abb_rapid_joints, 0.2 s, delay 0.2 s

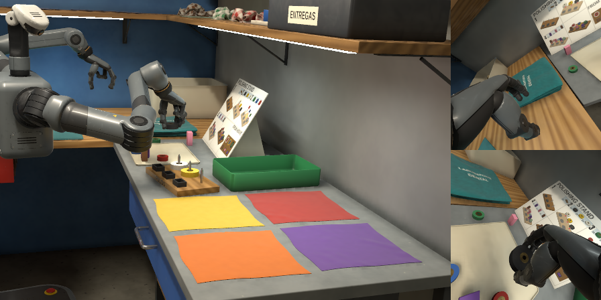R joints 62 49 -44 120 57 -86 49, 565 -38 126, 1 0 -100, 92 40 1, 51, tips 17 13 124, 27 81 125, 6 79 124, -13 42 57. L joints 82 135 -71 118 -68 61 -172, 421 398 208, 1 0 -100, -100 -5 -1, 65, tips 17 -6 124, 27 -87 124, 6 -88 124, -13 -40 67. Torso joints 481. Base. Camera -193 -1966 549, 44 86 -24, 89 -44 5
T_ROB_R: MoveAbsJ [61.7,49.1,-43.9,119.6,56.6,-86.2,49.1], vmax, fine, tool0;
T_ROB_R: g_MoveTo 50.6;
T_ROB_R: Set_thumb [16.8,13.0,123.6];
T_ROB_R: Set_index [26.7,81.1,124.6];
T_ROB_R: Set_middle [5.6,79.0,124.2];
T_ROB_R: Set_ring [-13.5,42.1,56.9];
T_ROB_L: MoveAbsJ [82.3,135.4,-71.0,118.2,-68.2,61.0,-172.4], vmax, fine, tool0;
T_ROB_L: g_MoveTo 64.6;
T_ROB_L: Set_thumb [17.2,-6.2,123.5];
T_ROB_L: Set_index [27.2,-86.9,124.5];
T_ROB_L: Set_middle [5.6,-87.6,124.5];
T_ROB_L: Set_ring [-13.1,-40.3,66.9];
Set_torso [481.2];
Set_base [0.0,0.0,0.0];

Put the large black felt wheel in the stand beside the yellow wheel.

T_ROB_R: MoveAbsJ [51.9,62.5,-34.2,126.1,63.7,-82.8,43.0], vmax, fine, tool0;
T_ROB_R: g_MoveTo 35.6;
T_ROB_R: Set_thumb [17.9,28.7,121.6];
T_ROB_R: Set_index [25.7,72.6,123.9];
T_ROB_R: Set_middle [5.6,70.5,122.4];
T_ROB_R: Set_ring [-13.3,41.4,57.3];
T_ROB_L: MoveAbsJ [82.3,135.5,-70.9,118.2,-68.3,61.1,-172.4], vmax, fine, tool0;
T_ROB_L: g_MoveTo 64.1;
T_ROB_L: Set_thumb [17.1,-6.3,123.5];
T_ROB_L: Set_index [27.6,-87.0,124.5];
T_ROB_L: Set_middle [5.6,-87.8,124.5];
T_ROB_L: Set_ring [-13.2,-39.9,66.8];
